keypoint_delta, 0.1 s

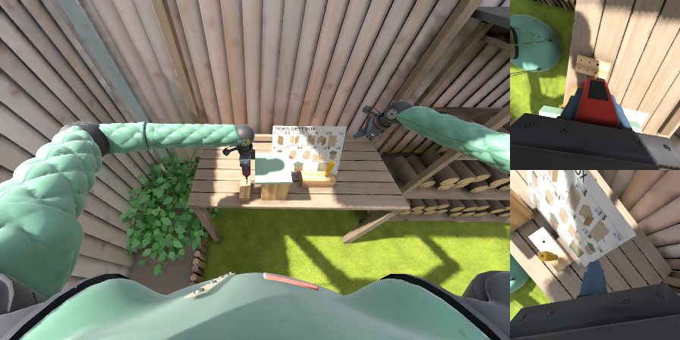R 513 580 663, -24 90 36, 45 -22 86, 0. L -45 668 530, 1 100 0, 0 0 100, 43. Base. Head 0 52. Camera 1643, 0 79 61, 100 0 0

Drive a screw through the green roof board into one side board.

R500500500 L500501500500499490500499509 B500500500
